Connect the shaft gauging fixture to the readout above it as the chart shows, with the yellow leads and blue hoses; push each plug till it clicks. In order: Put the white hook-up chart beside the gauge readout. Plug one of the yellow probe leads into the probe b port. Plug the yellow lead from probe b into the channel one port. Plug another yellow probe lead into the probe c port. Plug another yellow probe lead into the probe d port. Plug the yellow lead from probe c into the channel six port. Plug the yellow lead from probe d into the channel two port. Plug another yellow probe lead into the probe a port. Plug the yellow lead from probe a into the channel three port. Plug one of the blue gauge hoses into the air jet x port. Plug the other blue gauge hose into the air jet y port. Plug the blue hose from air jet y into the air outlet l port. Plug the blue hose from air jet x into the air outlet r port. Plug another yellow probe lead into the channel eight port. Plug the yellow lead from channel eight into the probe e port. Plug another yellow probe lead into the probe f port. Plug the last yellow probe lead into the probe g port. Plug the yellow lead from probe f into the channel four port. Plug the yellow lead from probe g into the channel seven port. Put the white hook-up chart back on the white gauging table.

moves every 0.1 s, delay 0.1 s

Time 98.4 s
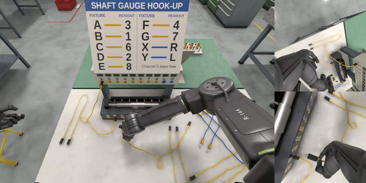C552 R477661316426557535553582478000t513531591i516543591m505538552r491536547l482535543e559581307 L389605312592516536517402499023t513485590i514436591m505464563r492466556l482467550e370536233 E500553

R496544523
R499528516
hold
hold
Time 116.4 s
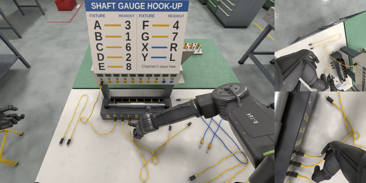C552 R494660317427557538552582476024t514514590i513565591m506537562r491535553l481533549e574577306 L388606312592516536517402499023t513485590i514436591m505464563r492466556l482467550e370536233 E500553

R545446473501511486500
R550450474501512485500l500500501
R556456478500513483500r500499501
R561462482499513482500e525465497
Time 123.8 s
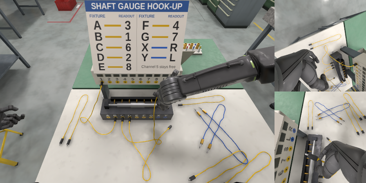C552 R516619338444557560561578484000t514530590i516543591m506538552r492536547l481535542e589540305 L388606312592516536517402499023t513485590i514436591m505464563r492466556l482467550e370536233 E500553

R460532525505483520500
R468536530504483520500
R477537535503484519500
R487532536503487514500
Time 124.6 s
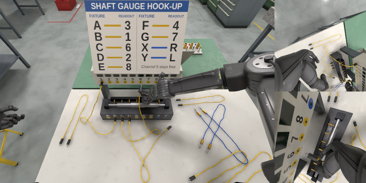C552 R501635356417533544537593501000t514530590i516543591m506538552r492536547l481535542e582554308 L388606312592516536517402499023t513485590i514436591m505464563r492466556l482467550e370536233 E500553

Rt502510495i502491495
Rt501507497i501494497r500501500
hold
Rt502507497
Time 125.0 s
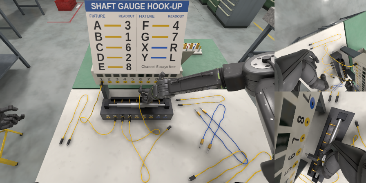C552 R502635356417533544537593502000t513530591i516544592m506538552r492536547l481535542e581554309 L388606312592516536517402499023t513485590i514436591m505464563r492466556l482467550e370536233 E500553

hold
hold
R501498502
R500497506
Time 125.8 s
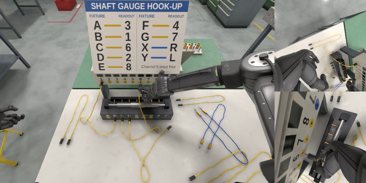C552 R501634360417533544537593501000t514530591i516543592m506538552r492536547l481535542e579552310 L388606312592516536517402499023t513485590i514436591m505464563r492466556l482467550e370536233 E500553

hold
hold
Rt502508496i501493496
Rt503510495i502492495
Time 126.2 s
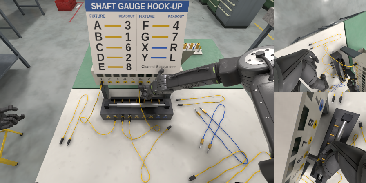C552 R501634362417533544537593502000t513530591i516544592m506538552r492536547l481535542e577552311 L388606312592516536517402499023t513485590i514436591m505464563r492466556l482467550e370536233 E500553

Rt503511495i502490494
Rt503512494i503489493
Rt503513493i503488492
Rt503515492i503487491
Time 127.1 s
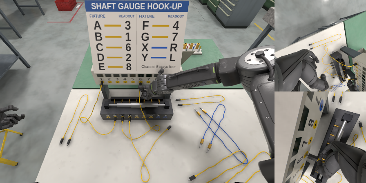C552 R501634362417533544537593501000t513531591i516544592m506538552r492536547l481535542e577551311 L388606312592516536517402499023t513485590i514436591m505464563r492466556l482467550e370536233 E500553

R504494501
R504493501
R504493502
R503495505
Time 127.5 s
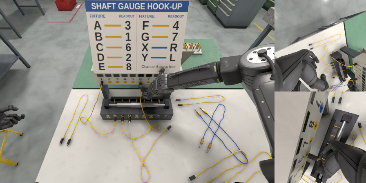C552 R502633362417533544537593501000t513531591i516544592m506538552r492536547l481535542e578550311 L388606312592516536517402499023t513485590i514436591m505464563r492466556l482467550e370536233 E500553

R502496509
R502497511
R501497511
R501499509
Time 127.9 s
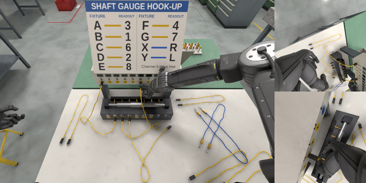C552 R502632364417533544537593501000t512531590i516545592m506538552r492536547l481535542e576548312 L388606313592516536517402499023t513485590i514436591m505464563r492466556l482467550e370537234 E500553

hold
hold
hold
hold
hold
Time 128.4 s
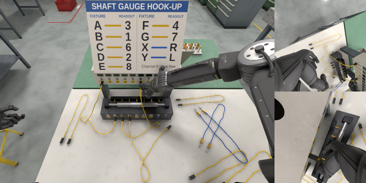C552 R502632365417533544537593501000t512531590i516545592m506538552r492536547l481535542e575548313 L388606313592516536517402499023t513485590i514436591m505464563r492466556l482467550e370537234 E500553

hold
R502499500t504511494i503488492m500499501r500499501l500499501
R502499492t503501498i501500497m500499504r500498502l500500502
R501500483t501488500i498514499m499499506r500499505l501498505
R502499475t501486499i498519499m500498507r500499505
R509495468501501500500t499483500i497519500m500499506
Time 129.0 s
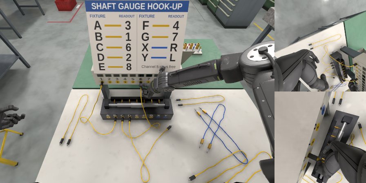C552 R502633361417533544537593501005t514526590i515551591m505537557r492535550l482534546e580550309 L388606312592516535517402499023t513485590i514436591m505464563r492466556l482467550e370536232 E500553

R517489466501502498500t500491501i499509500m500500504
R525483464500506493500t500496501r500500502l500500501
R529479465499510488500l500500501
R529477466498513484500l500500501
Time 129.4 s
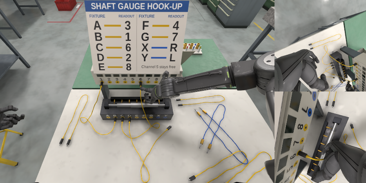C552 R507629351420536548541591500023t514514591i513564591m505536562r492534553l482533548e589549306 L388606312592516536517402499023t513485590i514436591m505464563r492466556l482467550e370536233 E500553

R528476468497515482500r500500501l500500501
R527479469496516481500l500500501
R526483470495517481500r500499501l500500501
R525489470494517481500
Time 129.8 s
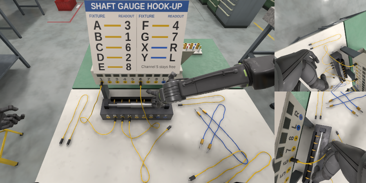C552 R516623341436551558556582490023t514514591i514564591m505536562r492534554l482533549e590542304 L388606312592516536517402499023t513485590i514436591m505464563r492466556l482467550e370536233 E500553

R524496471493517481500
R524503472492517481500
R523510474491517481500
R521518475490516482500e471500513
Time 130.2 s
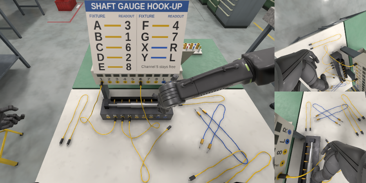C552 R524622333459566563568568473023t514514591i514564591m505536562r492534555l482533550e586539307 L388606312592516536517402499023t513485590i514436591m505464563r492466556l482467550e370536233 E500553

R520526476490516482500e465501515
R519534478489516483500e459505516
R518541479489517483500e455510516
R516549481488517484500e458523514
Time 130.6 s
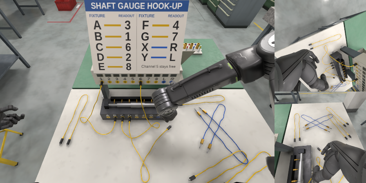C552 R531631326483578560573551454023t514514591i514564591m505536562r492534555l482533550e575540311 L388606312592516536517402499023t513485590i514436591m505464563r492466556l482467550e370536233 E500553

R515556483487517484500
R512562486487516485500
R510566488487515486500e474563500
R508568490488514488500e474566495
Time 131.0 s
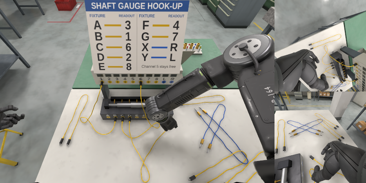C552 R536649321508587549570531435023t514514591i514564591m505536562r492534555l482533550e564554314 L388606312592516536517402499023t513485590i514436591m505464563r492466556l482467550e370536233 E500553

R506567493489512490500
R504559495492509494500
R502548496495505497500
R501531497
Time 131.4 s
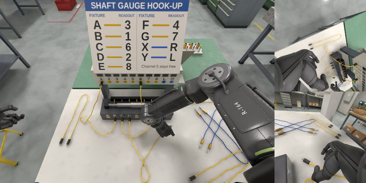C552 R538669318523590537563515424023t514514591i514564591m505536562r492534555l482533550e557572311 L388605312592516536517402499023t513485590i514436591m505464563r492466556l482467550e370536232 E500553

hold
hold
hold
hold
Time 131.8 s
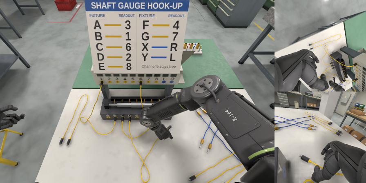C552 R538675318524591535562514423023t514514591i514564591m505536562r492534555l482533550e556576310 L388605312592516536517402499023t513485590i514436591m505464563r492466556l482467550e370536233 E500553

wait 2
R505503504t500505499i500495500
R509508509
R513515512t500504500
R513520513t500502500i501495500
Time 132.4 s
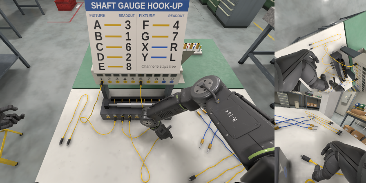C552 R540676320524591535562514423017t514518590i514560591m505536562r492534555l482533550e556577309 L388605312592516536517402499023t513485590i514436591m505464563r492466556l482467550e370536233 E500553

R510523509t500502500i500495500e499523489
R507523505t500502500e498523488
R504516501t500503500i500495500
R502509500501500500500t501503500i501495500
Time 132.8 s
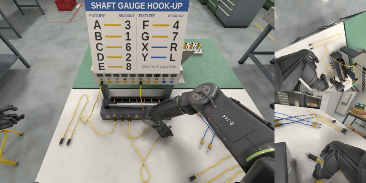C552 R543684323524591535562513423013t514521590i514555591m505536562r492534555l482533550e556584306 L388605312592516536517402499023t513485590i514436591m505464563r492466556l482467550e370536233 E500553

R501503499t501503500
Rt500504500i500496501
Ri500497501
Rt500504500i500497501
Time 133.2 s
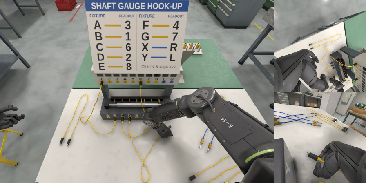C552 R543685323524590536562514423005t514525591i516549590m505536562r492534555l482533550e555585306 L388606312592516536517402499023t513485590i514436591m505464563r492466556l482467550e370536233 E500553

Rt500503500i500497502
Rt500503500i500497502
Rt500504500i500497501
R501500500t500500499i499501501
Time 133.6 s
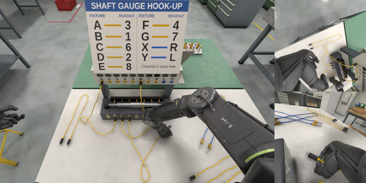C552 R543685323524590536562514423000t514528591i516545591m505536562r492534555l482533550e555584306 L388606312592516536517402499023t513485590i514436591m505464563r492466556l482467550e370536233 E500553

R501494500t501505497i501497498m500500499r500500499
R501487500t502511494i502491495m500500497r500500498l500500498
R501480499t502512494i502489494r500500497l501500498
R501478499t501507497i501494497m500500497
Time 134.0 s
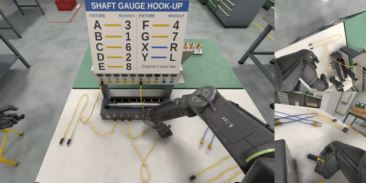C552 R543683323524590536562514423000t515530590i516544591m505536560r492534554l482533549e557582306 L388606312592516536517402499023t513485590i514436591m505464563r492466556l482467550e370536233 E500553

R501483499m500500497r500500498l501501498
R501490499t501506498i501495498r500500498l500500498
Rm500500497r500500498
Rr500500498l500500498
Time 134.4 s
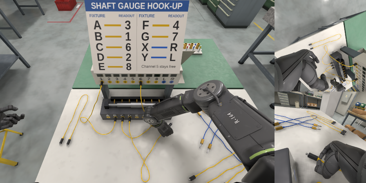C552 R543678323524590536562514423000t515530590i517544591m505537557r492534551l482534546e559579308 L388605312592516536517402499023t513485590i514436591m505464563r492466556l482467550e370536233 E500553

Ri500494497m500500498r500500498
hold
Rt501507497m500501498r500501498l500501498
hold
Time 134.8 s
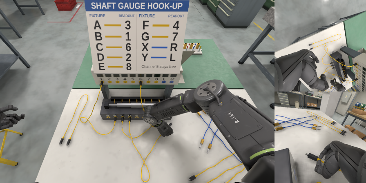C552 R543678323524590536562514423000t515530591i516544592m505537554r492534548l482534544e559579308 L388606312592516536517402499023t513485590i514436591m505464563r492466556l482467550e370536233 E500553

hold
R500487499
R499473499r499501499
R496454500502498502500e514463512
R493442500505495504500t501508496i502493496e511446516
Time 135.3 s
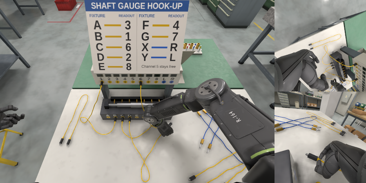C552 R543673323524590536562514423000t515530591i516544592m505538553r492535547l482535543e561574309 L388606312592516536517402499023t513485590i514436591m505464563r492466556l482467550e370536233 E500553

R488434500507492506500t501509495i502492495r500501500e511437515
R482431500509490508500t501511495i501491494e502431513
R475432500509489509500t502512494i499490494e497432509
R469434502510489510500t503513493i502489492e496439504
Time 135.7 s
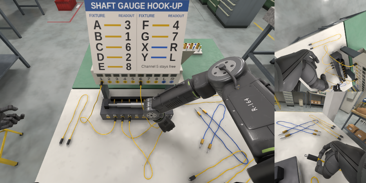C552 R538653324514588545567525430000t513530590i516544591m505538553r492536547l482535543e563553314 L388605312592516536517402499023t513485590i514436591m505464563r492466556l482467550e370536233 E500553

R463437503510488510500t503514492i503487491e494448501 Le500500502
R458441504510488511500e493455499
R453445506510487512500
R448451507510487513500
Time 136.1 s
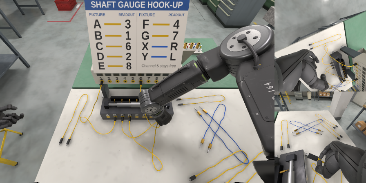C552 R525633326498583555572540443000t513531590i516543591m505538553r492536547l482535543e562538314 L388605312592516536517402499023t513485590i514436591m505464563r492466556l482467550e370535233 E500553

R443457508510486514500
R439463509510485515500
R436471511509484516500
R434479513509484517500
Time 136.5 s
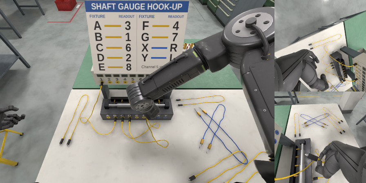C552 R507621329477575562572556459000t513531590i516543591m505538553r492536547l482535543e557532314 L388606312592516536517402499023t513485590i514436591m505464563r492466556l482467550e370536233 E500553

R433489516509484518500
R433498517508483519500
R435508520508483519500e485533504
R439517522507483520500e489546504
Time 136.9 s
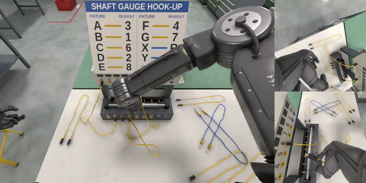C552 R485617334453563562566571476000t513531590i516543591m505538553r492536547l482535543e550536315 L389606312592516536517402499023t513485590i514436591m505464563r492466556l482467550e370536233 E500553

R445526526506483520500e493551503 Le500503499
R452532529505483521500
R462536534505483520500
R471538538504483520500
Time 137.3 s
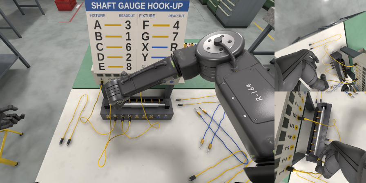C552 R466623343431548555552585492000t513531590i516543591m505538553r492536547l482535543e547551315 L389605312592516536517402499023t513485590i514436591m505464563r492466556l482467550e370536233 E500553

R482533539503487515500
R492526536502491511500
R498516525
hold
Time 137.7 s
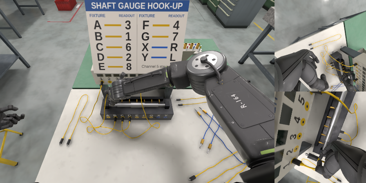C552 R459633354418534545539592500000t513531590i516543591m505538553r492536547l482535543e546560314 L389605312592516536517402499023t513485590i514436591m505464563r492466556l482467550e370536233 E500553

hold
Rt502512494i502489493
Rt502508496i501493496m500500499r500501499
Rt502507497i501494497
